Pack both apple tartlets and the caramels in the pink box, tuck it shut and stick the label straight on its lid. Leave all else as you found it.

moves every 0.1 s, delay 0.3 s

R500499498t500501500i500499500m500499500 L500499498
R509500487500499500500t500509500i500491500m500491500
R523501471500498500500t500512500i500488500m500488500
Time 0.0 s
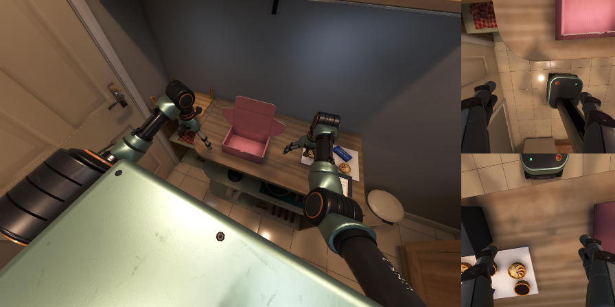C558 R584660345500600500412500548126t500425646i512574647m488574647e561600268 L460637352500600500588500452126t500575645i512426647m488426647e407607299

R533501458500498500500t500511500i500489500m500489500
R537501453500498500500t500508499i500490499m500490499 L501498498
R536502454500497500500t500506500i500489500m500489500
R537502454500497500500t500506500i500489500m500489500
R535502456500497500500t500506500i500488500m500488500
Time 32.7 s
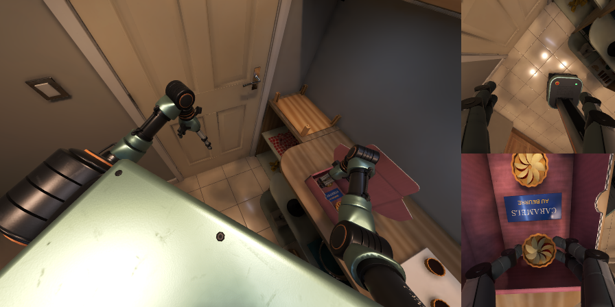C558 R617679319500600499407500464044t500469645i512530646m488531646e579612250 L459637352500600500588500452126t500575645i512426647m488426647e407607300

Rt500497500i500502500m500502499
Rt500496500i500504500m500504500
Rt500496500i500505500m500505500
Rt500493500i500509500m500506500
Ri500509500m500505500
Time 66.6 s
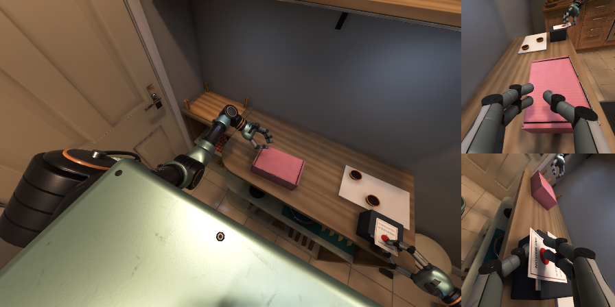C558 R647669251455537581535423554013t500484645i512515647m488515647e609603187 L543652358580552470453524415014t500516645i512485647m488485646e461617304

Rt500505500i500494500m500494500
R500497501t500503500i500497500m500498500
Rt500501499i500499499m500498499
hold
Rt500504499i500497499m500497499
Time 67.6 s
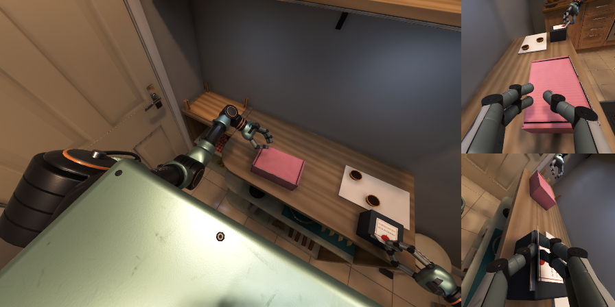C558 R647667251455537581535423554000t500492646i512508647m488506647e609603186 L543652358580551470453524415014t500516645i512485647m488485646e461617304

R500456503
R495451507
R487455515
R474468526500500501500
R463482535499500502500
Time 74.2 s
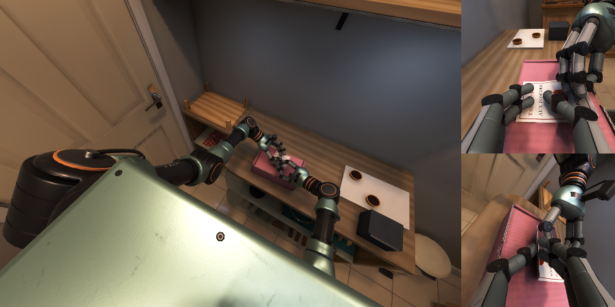C558 R558664335447542574537433564000t500492646i512507647m488506647e553628222 L562666349576553463452508413013t500516645i512485647m488487646e478611306

R500498500t500499500i500500501m500499500
R501497501t500498500i500502500m500502500
Rt500497500i500503500m500503500 Lm500492503
R501498501t500496500i500505500m500505500
Rt500493500i500507500m500508500 Lm500492504
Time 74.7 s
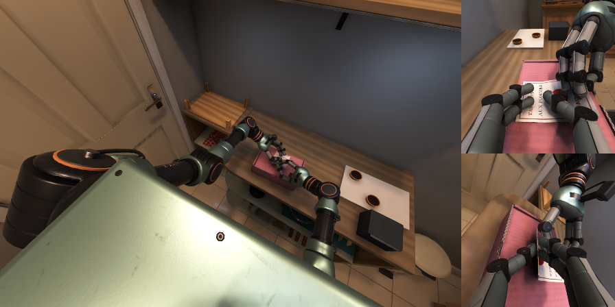C558 R558663335448542574537433564000t500491646i512507648m488506647e553628222 L562666349576553463452508413013t500516645i512485647m488487646e478611306

R500498500t500493500
Rt500494499i500503499 Lm500491504
hold
hold
R499499498t500499500m500500499 Lm500490503
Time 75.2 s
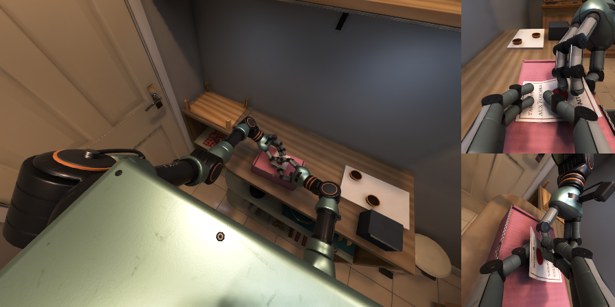C558 R558663335448542574536433564013t500484646i512514647m488514647e553628222 L562666349576553463452508413013t500516645i512485647m488487646e478611306

hold
Lm500489503
R499499498t500500501
Rt500501500 Lm500488504
R499499498
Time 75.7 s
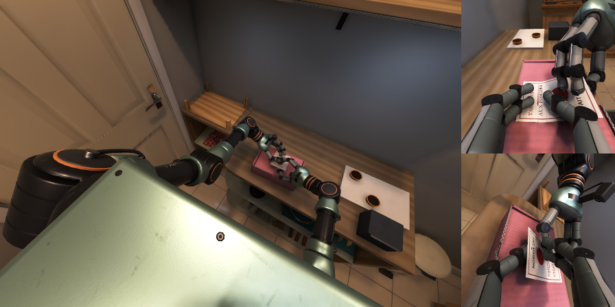C558 R558663335448542574537433564015t500482645i512515646m488515646e552628222 L562666349576553463452508413013t500516645i512485647m488487646e478611306

R499499498t500501500
Lm500488504
R499499498
R499499498
Lm500487504
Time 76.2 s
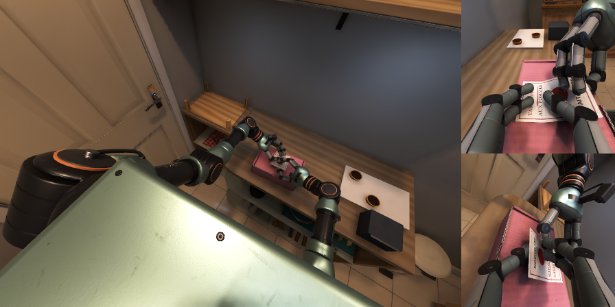C558 R558663335448542574537433564014t500484645i512515646m488515646e552628221 L562666349576553463452508413014t500516645i512485647m488486646e478611306

R499499498 Lm500487505
R499499498t500499501
Lm500487505
R500500499t500501500
hold
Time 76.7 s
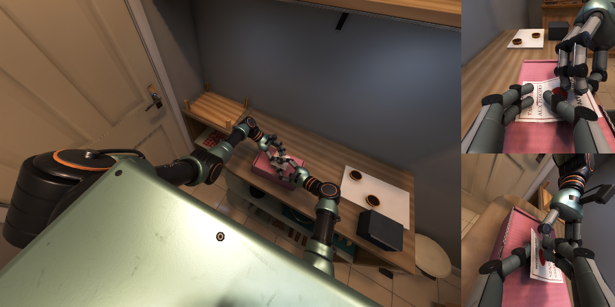C558 R557662334447542574537433564013t500484645i512515646m488515646e552628221 L562666349576553463452508413014t500516645i512485647m488485646e478611306

hold
R500500499
hold
Lm500487503
hold
hold
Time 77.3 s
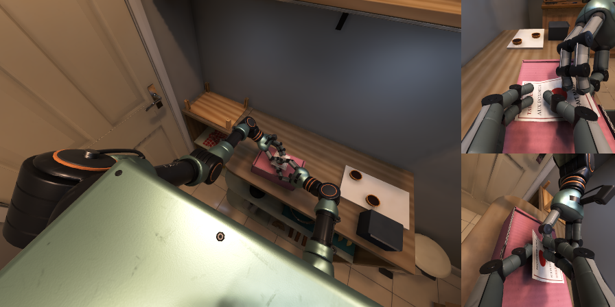C558 R557662334448542574537433564013t500485646i512515646m488515646e552628221 L562666349576553463452508413014t500516645i512485647m488485647e478611306

hold
R499499497
R498499494
R498500488
R500501484499500501500t500496500i500504500m500504500 L499506498500499501500t500503500i500496500m500484504
R506500485496500503500 L499500498503499500500m500483503
R510497490492499505500 L497495495507500497500i500497500
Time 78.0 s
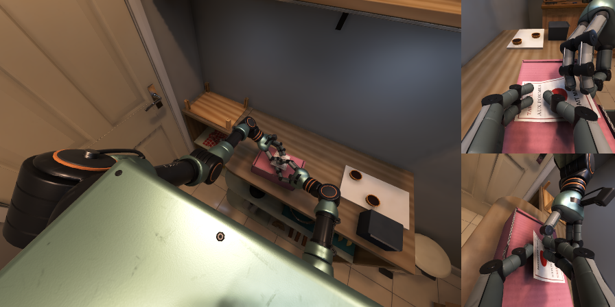C558 R557662332448542574537433564013t500485646i512515646m488515646e551629219 L562666349576553463452508413014t500516645i512485647m488485646e478611306

R513496495490499506500 L493496484511500495500m500486502
R511496497490499507500 L487498470512500493500m500503499
R509497499490499507500 L486504469509500495500m500511498
R509497502489499506500 L490508480m500512498
R510501507489499506500 L496508492501500499500m500508498
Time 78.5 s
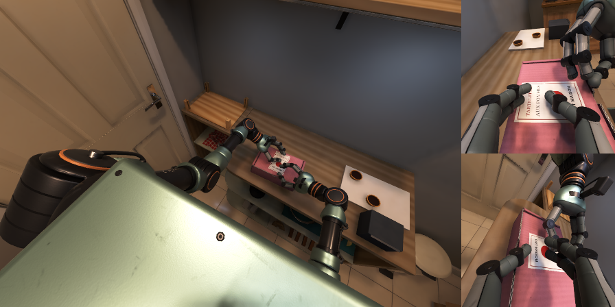C558 R559662326444546570540441570020t500481646i512518646m488518646e554629215 L560665346578554468452518414027t500519645i512482647m488469649e474617298

R510503512488499507500
R509503513489499507500 L499500501
R509502512489499507500 L497495502t500501501
R502504511492500505500 L491494505t500501501
R492506512496500502500 L484494507
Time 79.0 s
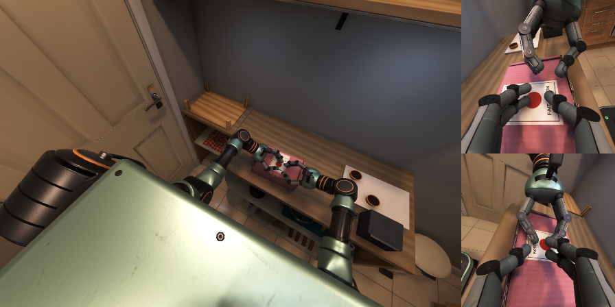C558 R564662329437551559545461580021t500481646i512518646m488519646e563627224 L557667338581552473454527416020t500519645i512481647m488481647e470623287

R488509508 L484501506
R493510504 L491506503
R498508499 L498508500
R501503499
R501499500 L501500500
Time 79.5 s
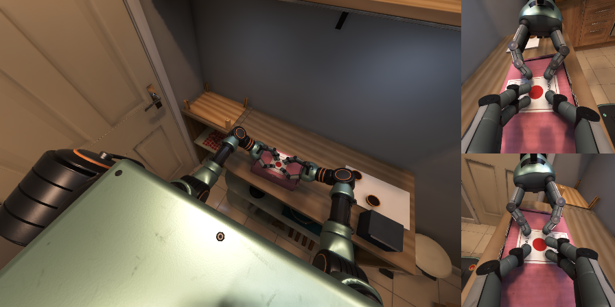C558 R564665334433552553546474585021t500481646i512518646m488519646e566624233 L552666340581553473454527416021t500520646i512481647m488481646e466624287

R502494502t500499500 L501496503t500501500
R507491512t500499500 L507493513
R514492524 L514492524
R513499524 L514498523
R507507513 L507507513
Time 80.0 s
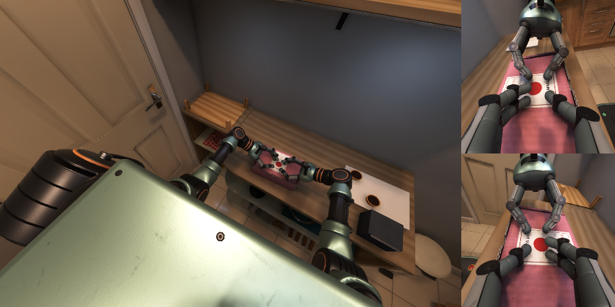C558 R564666335433553553546473585020t500481645i512518646m488519646e566624234 L552667341581552472454526415021t500519646i512481647m488481646e466623289

R501508502 L501508503
L498503499
hold
hold
R503489497t500496501i500502500m500502500 L495491501t500504501i500498500m500499500
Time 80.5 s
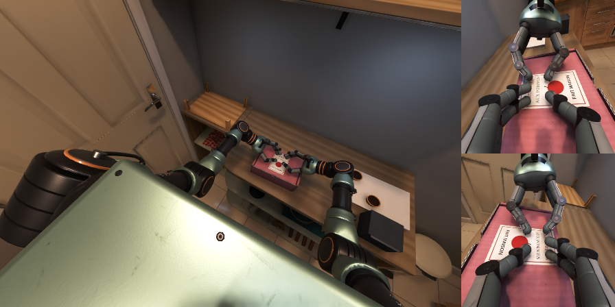C558 R568666343433552553546473585020t500481645i512518646m488519646e571618242 L556666349581552472454527416021t500519645i512481647m488481646e470618297

R507477493t500486500i500510500m500512500 L490479502t500513501i500490500m500489500
R514470484i500512500m500512500 L479471503t500514500i500488500m500487500
R520472474t500491500 L468472502t500509500m500490500
R524475469t500497500m500504500 L461475503m500496500
R526476468 L459476505
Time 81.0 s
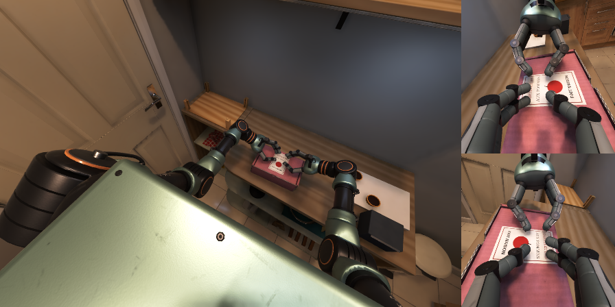C558 R569663341433553553546473585027t500477646i512521646m488522646e571619240 L554663349581552472454527415027t500523646i512479647m488479647e469619296

R526478469 L459478506
R525480472 L462480506
R516487482 L476487503
hold
hold
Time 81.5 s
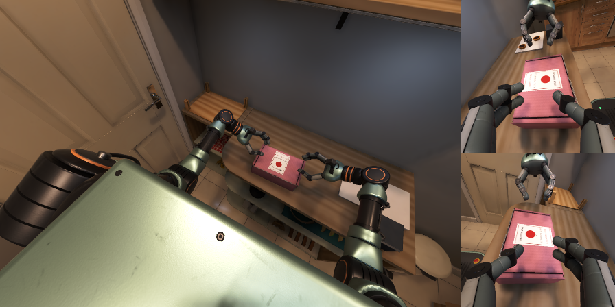C558 R582650328434553553546473584045t500468645i512531647m488530646e579622228 L536651353580553473454527415045t500532646i512469647m488470647e454622297

L500499500
hold
R499499499
hold
hold
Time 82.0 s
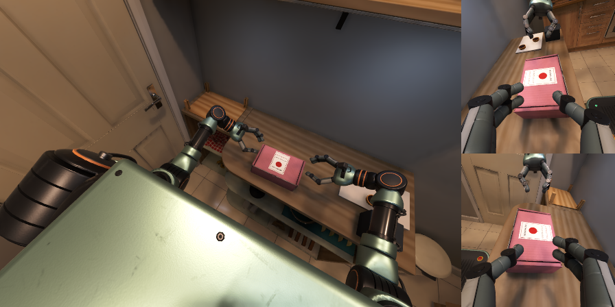C558 R586647323433553553546473585045t500468645i512531647m488530646e583622224 L530648353581552472454527415045t500532646i512469647m488470647e448622298

hold
hold
hold
hold
hold
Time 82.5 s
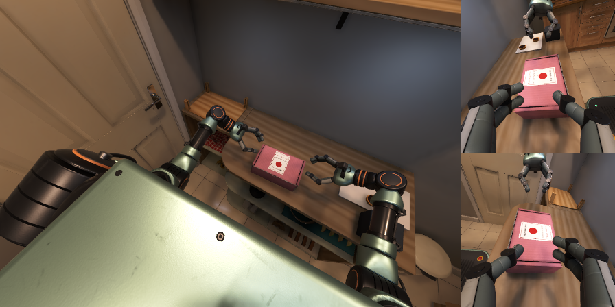C558 R586647323433553553546473585045t500468645i512531647m488530646e583622224 L530647353581552472454527416045t500532646i512469647m488470647e448622298

hold
hold
hold
hold
hold
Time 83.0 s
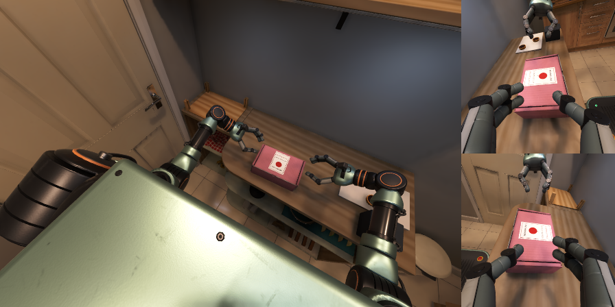C558 R586647323433553553546473585045t500468645i512531647m488530646e583622224 L530647353581552472454527416045t500532646i512469647m488470647e448622298

done
